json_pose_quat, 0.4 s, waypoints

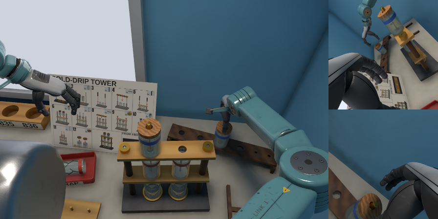R 638 -364 197, -1 0 -100, 100 -3 -1, 75, tips 15 2 125, 24 92 126, 7 92 125. L 473 131 352, 0 0 -100, -31 95 0, 60, tips 15 -9 124, 24 -84 125, 7 -85 125. Base. Camera 15 -220 894, 68 8 -73, 12 -99 1
{"right": {"position": [0.638, -0.364, 0.197], "rotation": [0.003, -0.718, -0.696, 0.001], "gripper": 0.075, "thumb": [0.015, 0.002, 0.125], "index": [0.024, 0.092, 0.126], "middle": [0.007, 0.092, 0.125]}, "left": {"position": [0.473, 0.131, 0.352], "rotation": [0.001, 0.155, -0.988, -0.001], "gripper": 0.060, "thumb": [0.015, -0.009, 0.124], "index": [0.024, -0.084, 0.125], "middle": [0.007, -0.085, 0.125]}, "base": [0.000, 0.000, 0.000]}

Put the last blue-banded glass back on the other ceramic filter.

{"right": {"position": [0.650, -0.375, 0.183], "rotation": [0.001, -0.719, -0.696, -0.001], "middle": [0.006, 0.092, 0.125]}}
